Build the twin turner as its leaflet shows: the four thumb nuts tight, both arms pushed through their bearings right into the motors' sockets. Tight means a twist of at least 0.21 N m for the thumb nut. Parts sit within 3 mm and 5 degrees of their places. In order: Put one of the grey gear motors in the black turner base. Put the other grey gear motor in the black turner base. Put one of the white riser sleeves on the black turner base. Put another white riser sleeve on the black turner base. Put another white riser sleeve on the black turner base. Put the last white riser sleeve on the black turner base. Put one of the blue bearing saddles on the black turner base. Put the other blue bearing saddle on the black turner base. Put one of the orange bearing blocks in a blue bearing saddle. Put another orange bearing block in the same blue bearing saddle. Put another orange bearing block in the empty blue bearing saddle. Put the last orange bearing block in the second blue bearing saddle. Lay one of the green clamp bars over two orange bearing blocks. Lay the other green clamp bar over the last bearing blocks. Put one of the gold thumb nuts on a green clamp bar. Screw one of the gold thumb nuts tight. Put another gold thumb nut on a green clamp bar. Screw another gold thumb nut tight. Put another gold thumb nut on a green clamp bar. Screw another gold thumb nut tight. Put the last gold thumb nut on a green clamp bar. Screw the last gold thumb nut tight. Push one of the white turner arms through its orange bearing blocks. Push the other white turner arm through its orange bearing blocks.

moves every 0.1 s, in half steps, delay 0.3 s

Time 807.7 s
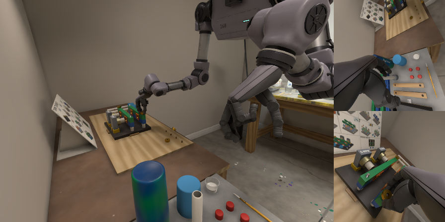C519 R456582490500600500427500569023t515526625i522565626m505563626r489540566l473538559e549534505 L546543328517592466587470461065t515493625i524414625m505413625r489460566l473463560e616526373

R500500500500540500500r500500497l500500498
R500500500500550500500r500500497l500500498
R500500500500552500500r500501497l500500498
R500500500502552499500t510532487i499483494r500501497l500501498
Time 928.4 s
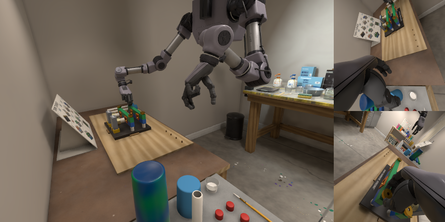C519 R423582541498600500546500411020t514530623i522566625m505563624r489541562l473538556e486514573 L530543389517593466587470460065t515493625i524414625m505413625r489460566l473463560e600526433

R502500499496610501500t504517495i499489497m500494498l500501498
R502498499496608501500t503516495i499490497r500501498l500501498
R502498499497612499500t503515496m500495499r500501498
R501500497500610500500l500501499
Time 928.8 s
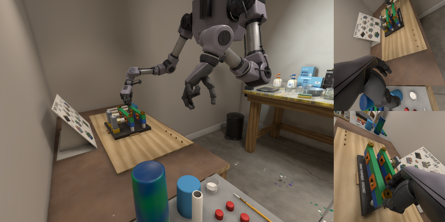C519 R424582541500600500469500405020t514530624i522566625m505563624r488541559l473538553e504521590 L530543389517593466587470460065t515493625i524414625m505413625r489460566l473463560e600526433

R501498497500610500500t503514496r500501499
R501498497500610500500i499491498m500496499
R501500497500612500500t503514496
R501500497500610500500
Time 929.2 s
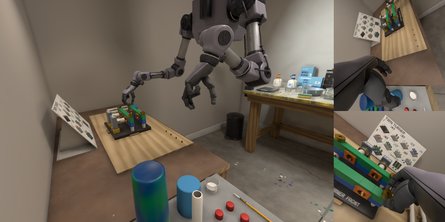C519 R424582541500600498411499455020t514529624i522566625m505563624r488542556l472539551e520529584 L530543389517592466587470460065t515493625i524414625m505413625r489460566l473463560e600526433

R499498498502610499500t503513496
R498498497502610499500
R498498497502610499500t503512497i499492498m500497499
R498498497501610497500
